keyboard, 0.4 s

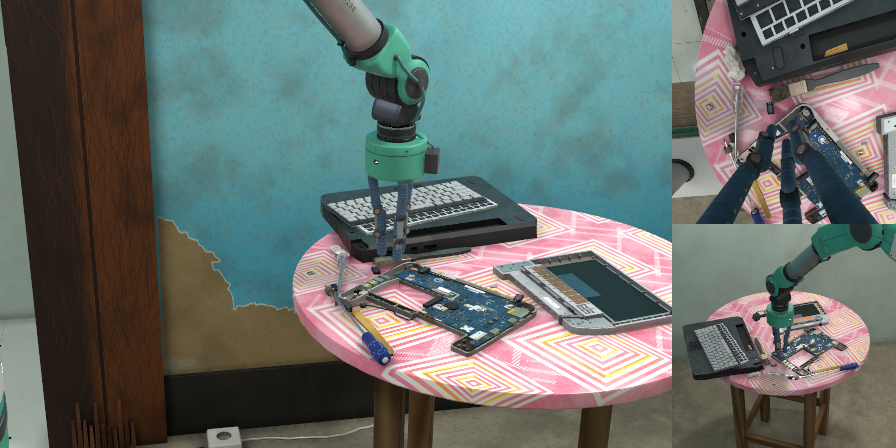R 103 765 1725, 0 100 0, 67 -1 74, 23. Camera 821, 0 39 92, 100 -1 0

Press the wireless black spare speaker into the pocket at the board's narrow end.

> a21 r4 s2 e5
